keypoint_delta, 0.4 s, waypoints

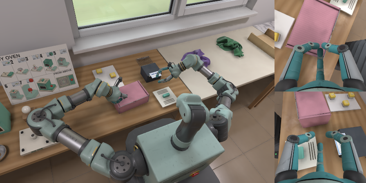R 204 862 822, -77 62 -14, 8 31 95, 35, tips 0 -26 147, 22 13 147, -22 12 147. L -40 854 653, 45 80 39, 89 -38 -25, 6, tips 0 12 144, 9 -5 143, -9 -5 143. Base. Camera 975, 5 77 64, 100 -6 0

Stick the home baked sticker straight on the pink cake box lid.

R540523536475464508485484508t500500500i500500500m499500500 L496502527502499498514501482t500503503i503498504m496497504 B500500500
